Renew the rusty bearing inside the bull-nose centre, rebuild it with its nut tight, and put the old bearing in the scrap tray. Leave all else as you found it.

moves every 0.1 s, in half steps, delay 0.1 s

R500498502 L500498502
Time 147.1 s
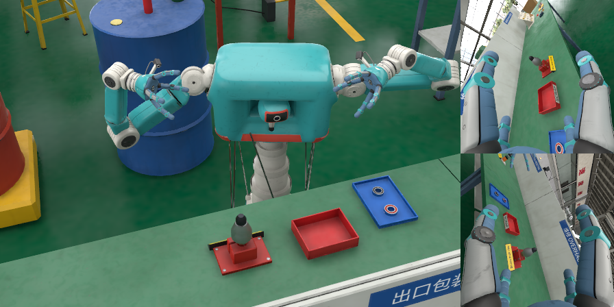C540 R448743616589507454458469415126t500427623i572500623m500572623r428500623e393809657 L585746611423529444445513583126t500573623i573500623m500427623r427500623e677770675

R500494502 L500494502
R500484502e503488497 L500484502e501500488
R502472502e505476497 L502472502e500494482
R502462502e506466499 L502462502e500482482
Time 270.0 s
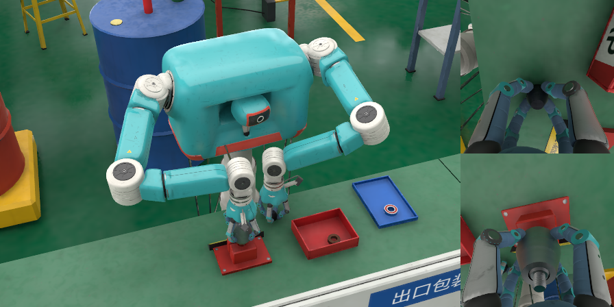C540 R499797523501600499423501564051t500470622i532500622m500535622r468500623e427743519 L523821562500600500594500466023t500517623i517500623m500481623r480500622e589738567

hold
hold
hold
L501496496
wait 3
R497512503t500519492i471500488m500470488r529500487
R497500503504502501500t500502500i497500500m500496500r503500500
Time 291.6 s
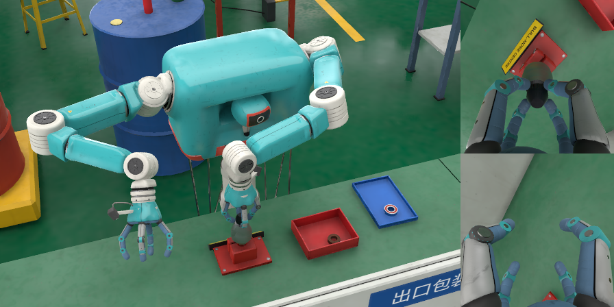C540 R440765479504575433501567575083t500451623i549500623m500548623r452500623e373722546 L499783524500600500598500521030t500521623i522500623m500478623r477500624e559720563

L500498502500548500500t500500499i494500500m500501500r501500500
L498498502500586500500t500492496i489500495m500511495r512500494
L498498502500606500500t500479488i472500482m500529482r530500481
L500498500500610500500t500469478i461500466m500541467r542500465
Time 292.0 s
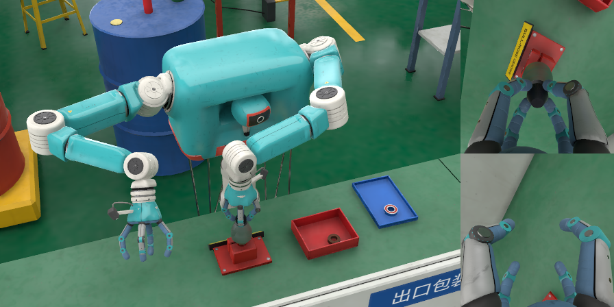C540 R440765479504575433501567575083t500451623i549500623m500548623r452500623e373722546 L499783524500600500599500486027t500520623i519500624m500480624r479500624e559720563

L500498502498610502500t500467475i459500462m500542463r543500461
L498496502498610502500t500468476m500541464r543500462
L498496502500610500500i460500464
L498496502500610500500
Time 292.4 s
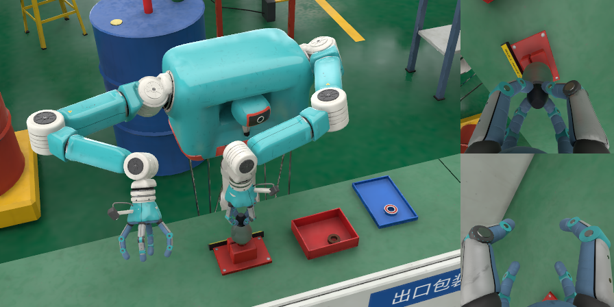C540 R440765479504575433501567575083t500451623i549500623m500548623r452500623e373722546 L499784524500600500557500418023t500518622i517500622m500481622r481500623e559722563

L497496503500610500500
L497496503498610500500
L499496504498610500500
L499496504500608500500
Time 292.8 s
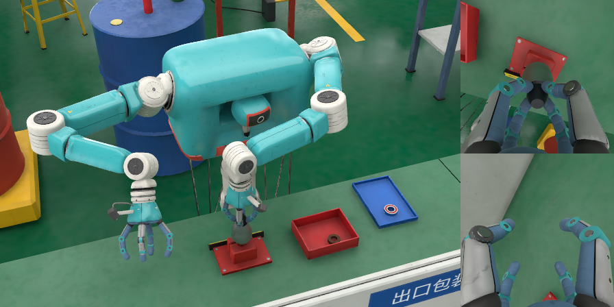C540 R440765478504575434501567575083t500451623i549500623m500548623r452500623e373722546 L499784524500600500477500403023t500518622i517500622m500481622r481500623e559723563

L499496504500610500500
L499496504500610500500
L499496504500610500500
L501496504500610500500
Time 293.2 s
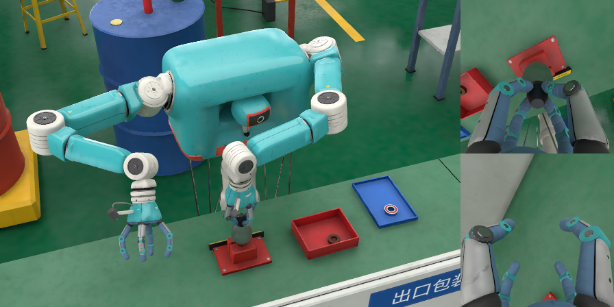C540 R440765478504575433501567575083t500451623i549500623m500548623r452500623e373722546 L499784523500600500413500451023t500518622i517500622m500482622r481500623e559724563

L501496504500610500500
L501496504500610500500
L501496504500610500500
L501496504498610500500
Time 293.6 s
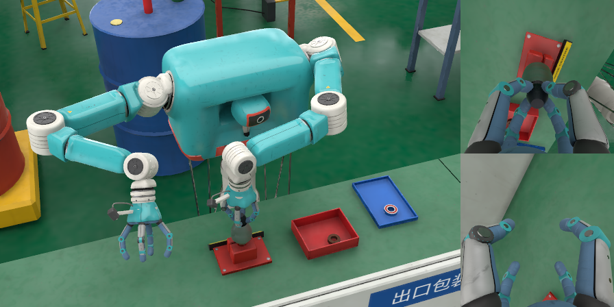C540 R440765478504575434501566575083t500451623i549500623m500548623r452500623e373722546 L498784524500600500405500531023t500518622i517500622m500481622r481500623e559724563

L501496504498610500500
L502496502500610500500
L502496502500610500500
L502496502500608500500
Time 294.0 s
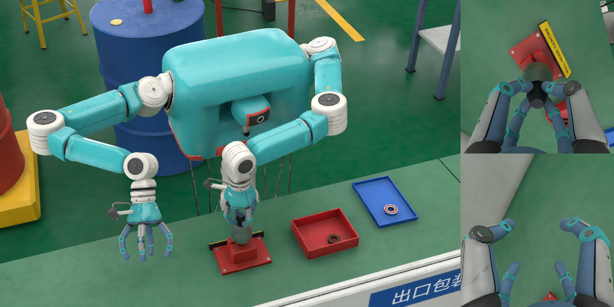C540 R440765478504575433501567575083t500451623i549500623m500548623r452500623e373722546 L498784524500600500459500591023t500518622i517500622m500481622r481500623e559725563

L502496502500610500500
L502496502500608500500
L502496502500610500500
L502496500498602500500
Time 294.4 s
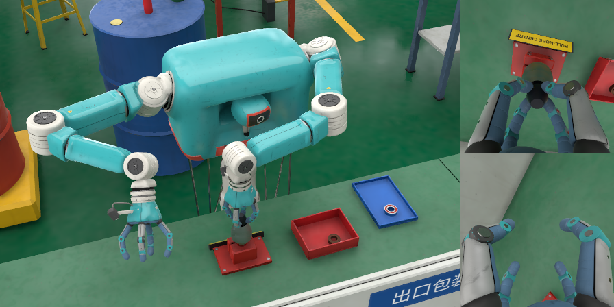C540 R440765479504575433501567575083t500451623i549500623m500548623r452500623e373722546 L498784524500600500539500592023t500517622i517500622m500481622r481500623e559725563

L500496500498566500500
L500494500500524500500
hold
hold
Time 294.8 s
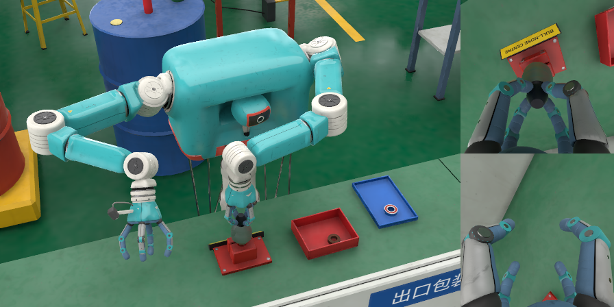C540 R440765479504575433501567575083t500451623i549500623m500548623r452500623e373722546 L499784524500600500578500562023t500518622i517500622m500481622r481500623e559726563

Lt500475484i466500475m500534476r535500475
L500496502500498500500t500491496i487500494m500514494r514500494
L500496502500496500500t500501500i501500500m500499500r499500500
L500496500500488500500t500502500i502500500m500498500r498500500
L500496502500452500500t500503500i503500500m500497500r497500500
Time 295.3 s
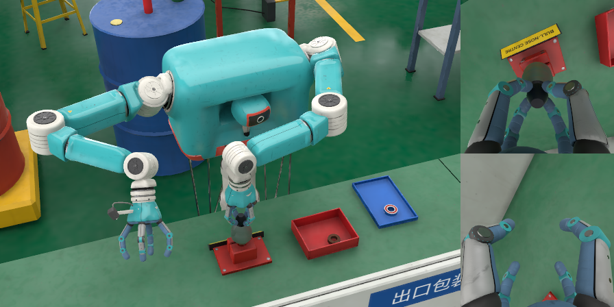C540 R440765479504575433501567575083t500451623i549500623m500548623r452500623e373722546 L498784524500600500577500564025t500519623i519500623m500480623r480500623e559725563

L500498502500412500500t500503499i503500499m500497499r497500499
L500498500500394500500t500506500i507500500m500494500r494500500
L500498502500390500500i506500500r495500500
L500496502500390500500
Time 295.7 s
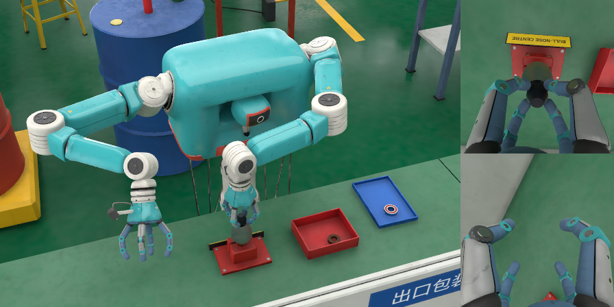C540 R440765479504575433501567575083t500451623i549500623m500548623r452500623e373722546 L499784524500600500532500595033t500523622i522500623m500477623r476500623e559725563

L500496502500388500500
L500498502500390500500e500506500
L500498502500392500500
L500498502500390500500
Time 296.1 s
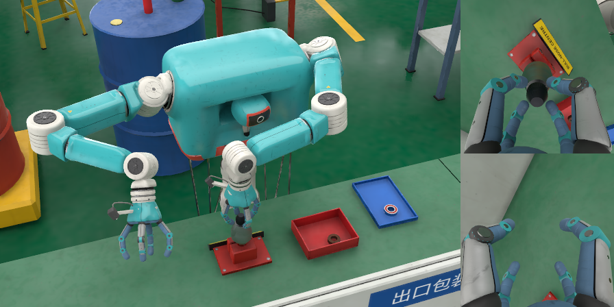C540 R440765479504575433501567575083t500451623i549500623m500548623r452500623e373722546 L499783524500600500452500587040t500527623i527500623m500473623r473500623e559725563

L500498502500390500500
L500498502500390500500
L500498502500390500500
L500496502500390500500
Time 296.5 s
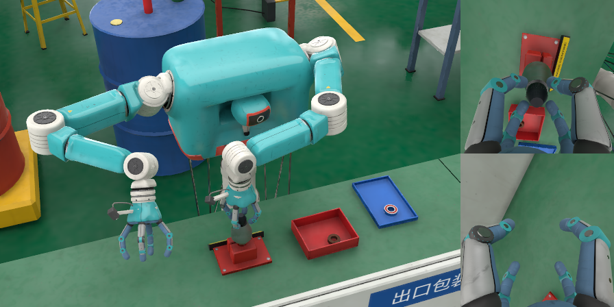C540 R440765479504575433501567575083t500451623i549500623m500548623r452500623e373722546 L499784524500600500403500523040t500527623i527500623m500473623r473500623e559724563

L500496502500390500500
L500498502500390500500
L500498502500392500500
L500496502500390500500
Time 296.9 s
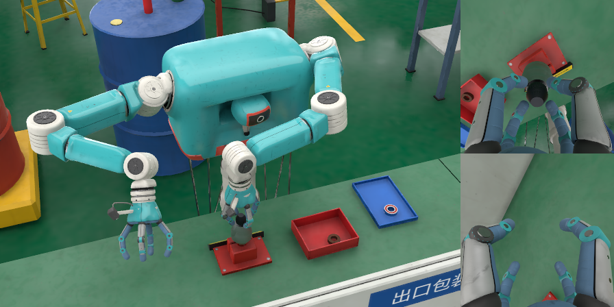C540 R440765479504575433501567575083t500451623i549500623m500548623r452500623e373722546 L499784524500600500417500444040t500527623i527500623m500473623r473500623e559724563

L500496502500390500500
L500498500500390500500
L500498500500390500500
L500498502500392500500
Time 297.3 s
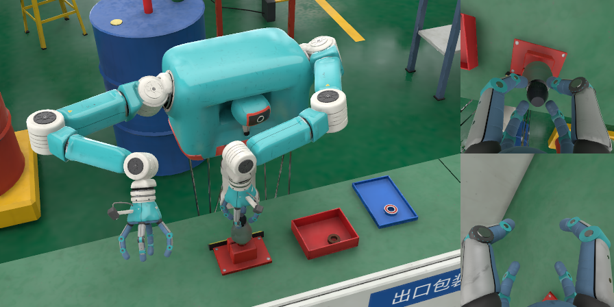C540 R440765479504575433501567575083t500451623i549500623m500548623r452500623e373722546 L499784524500600500486500401040t500527623i527500623m500473623r473500623e559722563

L500496502500390500500
L500496502500392500500
L500498502500390500500
L500498502500390500500
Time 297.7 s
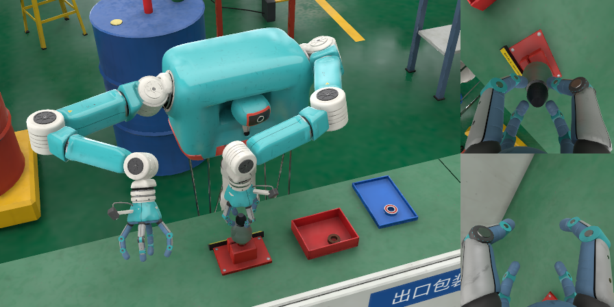C540 R440765479504575433501567575083t500451623i549500623m500548623r452500623e373722546 L499783524500600500563500423040t500527623i527500623m500473623r473500623e559721563

L500498502502390500500
L500498502502390500500e498502500
L500498502500398500500
L500496502500436500500
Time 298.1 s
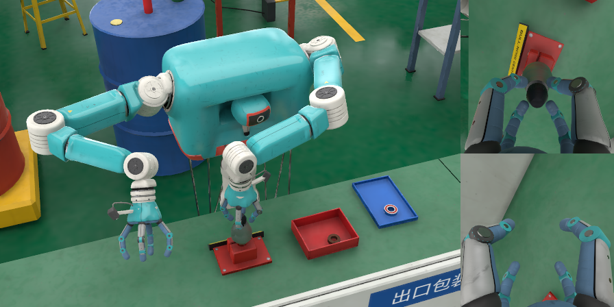C540 R440765479504575433501567575083t500451623i549500623m500548623r452500623e373722546 L499784524500600500600500495040t500527623i527500623m500473623r473500623e559720563

L500496502500476500500
hold
hold
L500498502500502500500t500496500i496500500m500504500r504500500
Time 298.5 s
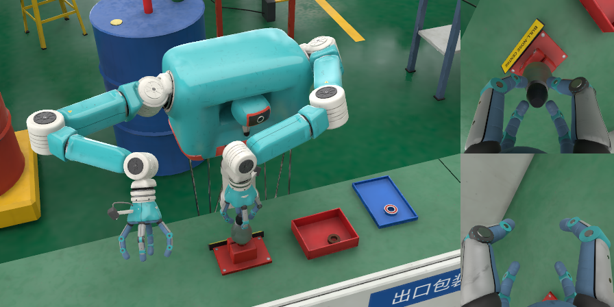C540 R440765479504575433501567575083t500451623i549500623m500548623r452500623e373722546 L499784524500600500597500524040t500527623i527500623m500473623r473500623e559720563

Lt500495500i495500500m500505500r505500500
L500496502500504500500r505500500
Lt500495500i495500500m500505500r505500500
L500498502500504500500t500495500i495500500m500505500r505500500
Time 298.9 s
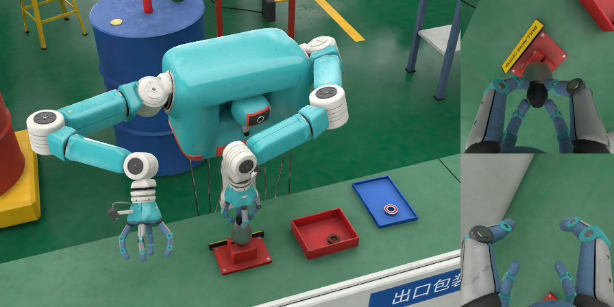C540 R440765479504575433501567575083t500451623i549500623m500548623r452500623e373722546 L499784524500600500598500522033t500522623i523500623m500477623r476500623e559720563

L500498500500512500500i495500500m500505500r505500500
L500498502500548500500t500501500i495500500m500501500r501500500
L498498502498588500500t500494497i491500496m500509496r510500496
L498498502498606500500t500480489i474500484m500527484r528500483
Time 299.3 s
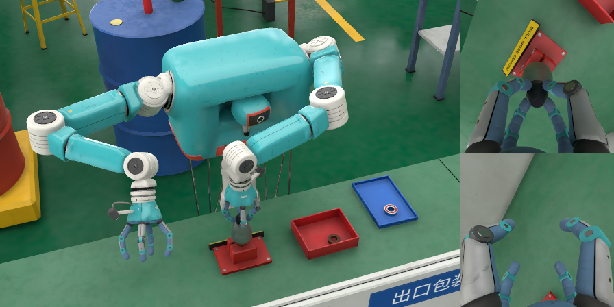C540 R440765479504575433501567575083t500451623i549500623m500548623r452500623e373722546 L499783524500600500600500505028t500520624i520500624m500479624r479500624e559720563

L500498502500608500500t500469479i461500468m500539468r541500467
L500498502500608500500t500471481i463500470m500538471r539500470
L500496502500610500500t500472481i463500470m500537471r538500470
L500496502500610500500t500472480i463500469m500538470r538500469
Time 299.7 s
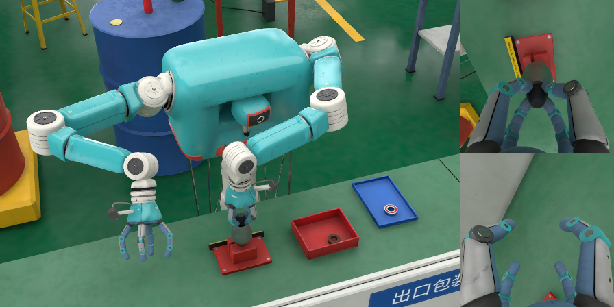C540 R440765478504575433501567575083t500451623i549500623m500548623r452500623e373722546 L499784524500600500573500431023t500518622i518500622m500481622r481500623e559722563

L500496502500610500500t500470478i461500466m500539467r540500465
L499496504498610500500t500469477i460500464m500540465r541500463
L499496504498610500500
L499496504500608500500r541500464
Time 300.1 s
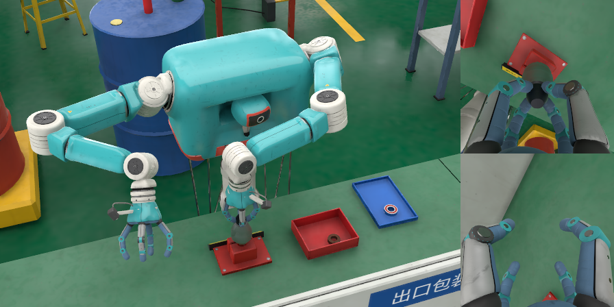C540 R440765478504575433501567575083t500451623i549500623m500548623r452500623e373722546 L499784524500600500497500400023t500518622i518500622m500482622r481500622e559723563

L499496504500610500500
L499496504500610500500
L499496504500608500500
L499496504500610500500
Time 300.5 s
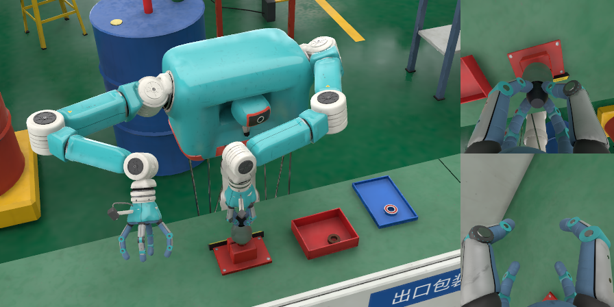C540 R440765478504575433501567575083t500451623i549500623m500548623r452500623e373722546 L499784524500600500425500434023t500518622i518500622m500482622r481500622e559723563

L501496504500610500500
L501496504500610500500
L501496504500612500500
L501496504500610500500
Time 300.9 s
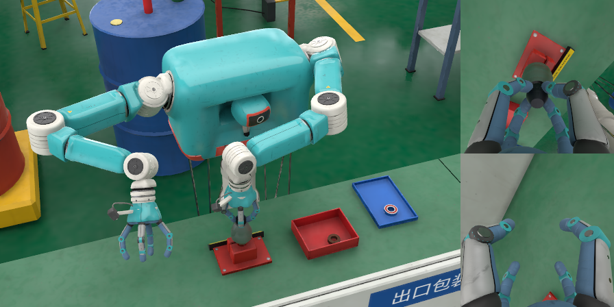C540 R440765478504575434501566575083t500451623i549500623m500548623r452500623e373722546 L498784524500600500401500511023t500518622i518500622m500482622r482500622e559724563

L502496502500610500500
L502496502500610500500
L502496502498610500500
L502496502498610500500
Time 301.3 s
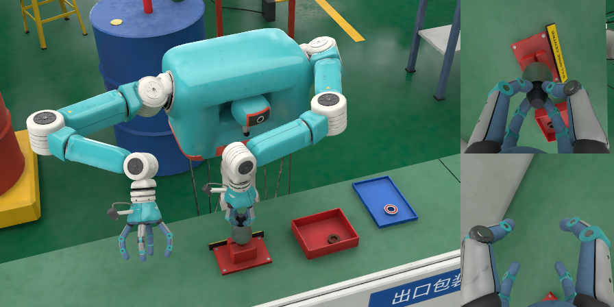C540 R440765478504575433501567575083t500451623i549500623m500548623r452500623e373722546 L498784524500600500441500581023t500518622i518500622m500481622r482500622e559725563

L502496502500610500500
L502496502500610500500
L502496502500610500500
L502496502500610500500
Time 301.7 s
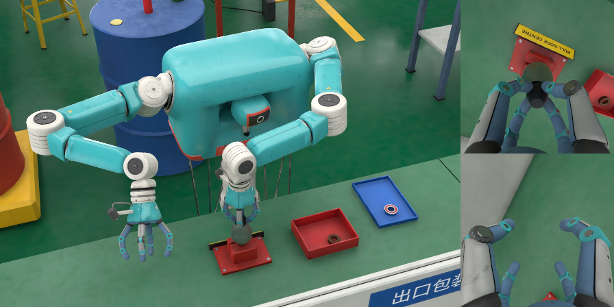C540 R440765478504575433501567575083t500451623i549500623m500548623r452500623e373722546 L498784524500600500520500598023t500517622i518500622m500481622r481500622e559725563

L500496502500602500500
L500494502500564500500
hold
hold
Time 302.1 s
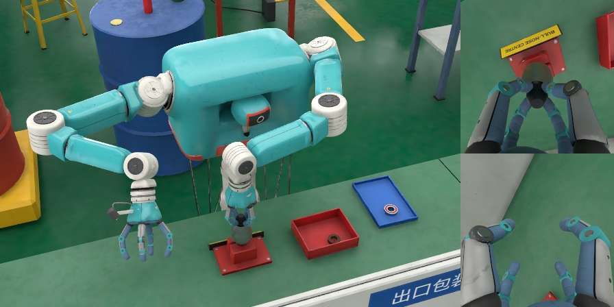C540 R440765479504575433501567575083t500451623i549500623m500548623r452500623e373722546 L499784524500600500577500563023t500517622i518500622m500481622r481500622e559726563

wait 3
L500492502
hold
hold
Lt500483490i475500485m500524486r525500485
Lt500499500i499500500m500501500r501500500
L500492502498496500500t500501500i501500500m500499500r499500500
L500494502500488500500t500502500i502500500m500498500r498500500
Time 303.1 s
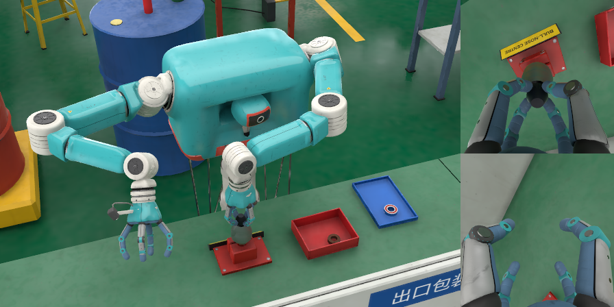C540 R440765478504575433501567575083t500451623i549500623m500548623r452500623e373722546 L498784524500600500578500563026t500519623i519500623m500480623r480500623e559726563

L500496502500454500500t500503499i503500499m500497499r497500499
L500496502500418500500t500506499i506500499m500495499r495500499
L500496502500400500500t500506500i507500500m500494500r494500500
L500498502500398500500i505500501m500496501
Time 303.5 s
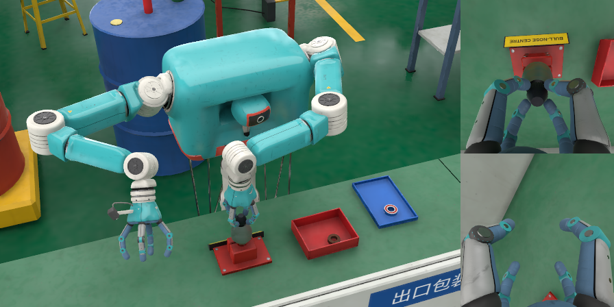C540 R440765479504575433501567575083t500451623i549500623m500548623r452500623e373722546 L498783524500600500544500590034t500524622i523500622m500476622r476500622e559725563

L500498502500398500500t500502501r498500501e502508500
L500498502500396500500
L500498502500396500500
L500498502500398500500
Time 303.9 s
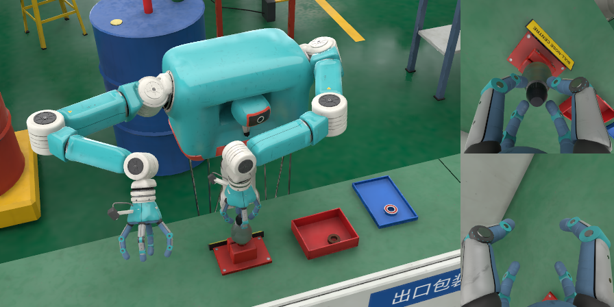C540 R440765479504575433501567575083t500451623i549500623m500548623r452500623e373722546 L498783524500600500468500595040t500527623i527500623m500473623r473500623e559726563

L500498502500396500500
L502498502500396500500
L500496500500396500500
L500496502500396500500
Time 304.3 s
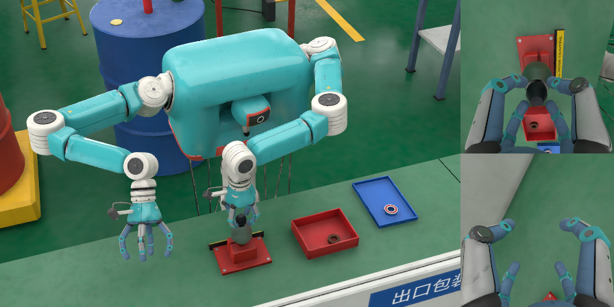C540 R440765479504575433501567575083t500451623i549500623m500548623r452500623e373722546 L499784524500600500411500545040t500527623i527500623m500473623r473500623e559725563

L500498502500396500500
L500498502500398500500
L500498502500398500500
L500496502500396500500
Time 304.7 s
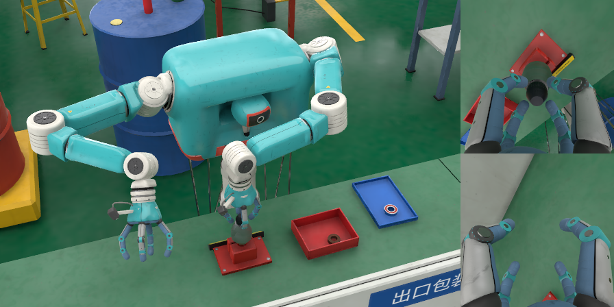C540 R440765479504575433501567575083t500451623i549500623m500548623r452500623e373722546 L499784524500600500405500469040t500527623i527500623m500473623r473500623e559724563

L500496502500396500500
L500498502500404500500
L500498502500440500500
L500496500500478500500
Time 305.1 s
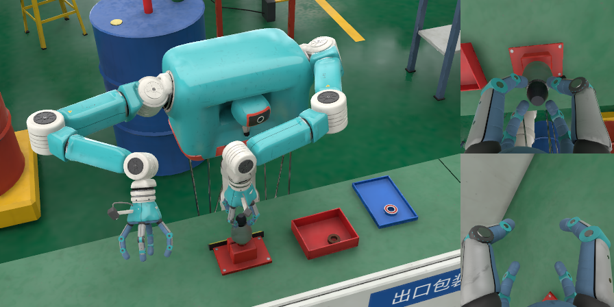C540 R440765479504575433501567575083t500451623i549500623m500548623r452500623e373722546 L499784524500600500449500414040t500527623i527500623m500473623r473500623e559723563

hold
L500498502
Lt500496500i495500500m500504500r505500500
Lt500495500i494500500m500505500r506500500
L500498502500502500500t500495500m500505500
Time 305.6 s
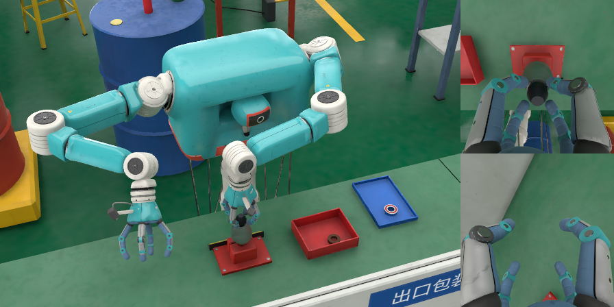C540 R440765479504575433501567575083t500451623i549500623m500548623r452500623e373722546 L499784524500600500453500412037t500525623i525500624m500475623r475500624e559723563

Lt500495500i494500500m500505500r506500500
L500498502500504500500t500495500i494500500m500505500r506500500
Lt500499500i494500500m500505500r506500500
L500496502500510500500i499500499m500505500r501500499
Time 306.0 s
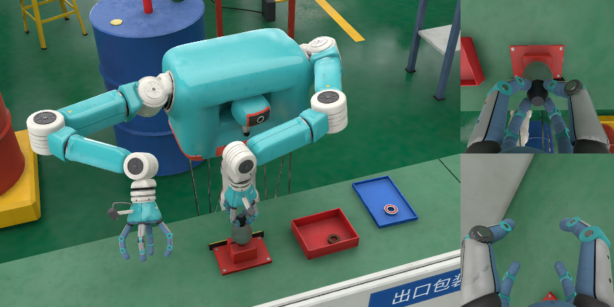C540 R440765479504575433501567575083t500451623i549500623m500548623r452500623e373722546 L499784524500600500451500413028t500521624i520500624m500480623r480500624e559723563

L500498502500546500500t500492496i487500494m500510495r512500494
L500498502498582500500t500478488i470500481m500527483r530500481
L500498502498596500500t500468478i458500465m500539466r542500465
L500496502500600500500t500467476i457500461m500541463r543500461
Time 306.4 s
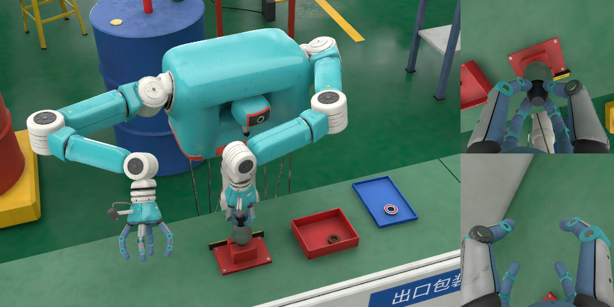C540 R440765478504575433501567575083t500451623i549500623m500548623r452500623e373722546 L499784524500600500420500440024t500519623i519500623m500482623r482500623e559723563

L500496502500602500500
L500494502500600500500m500540464
L500494502500600500500t500469477r542500462
L500494502500602500500
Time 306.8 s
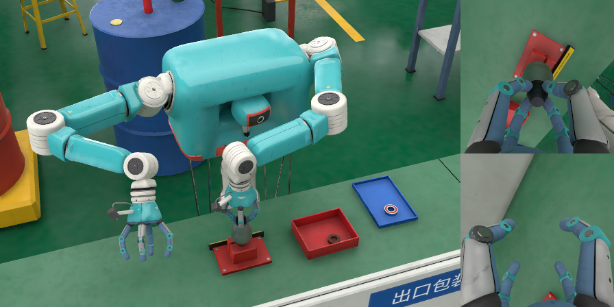C540 R440765478504575433501567575083t500451623i549500623m500548623r452500623e373722546 L499784524500600500401500512023t500518622i518500623m500482622r482500623e559724563

L499494504500602500500
L499494504500600500500
L499494504500600500500
L499494504500598500500
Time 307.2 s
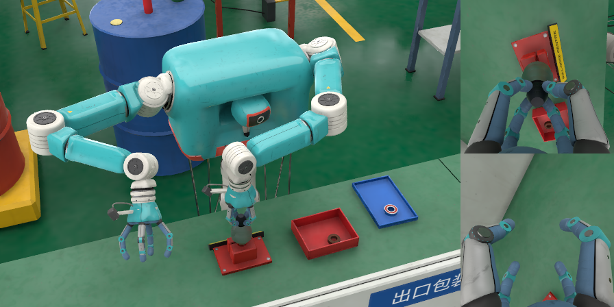C540 R440765478504575434501566575083t500451623i549500623m500548623r452500623e373722546 L499784524500600500437500577023t500518622i518500623m500482622r482500623e559725563

L499494504500590500500
L499494504500580500500
L499494504500568500500
L499494504500562500500
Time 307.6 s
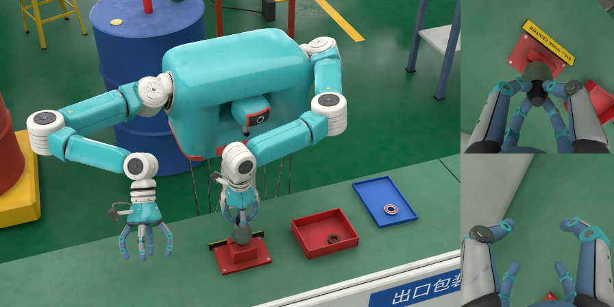C540 R440765478504575433501567575083t500451623i549500623m500548623r452500623e373722546 L499784524500600500493500600023t500519622i519500623m500483622r482500623e559725563

L499494504500554500500
L499494504500546500500
L499494504500534500500
hold
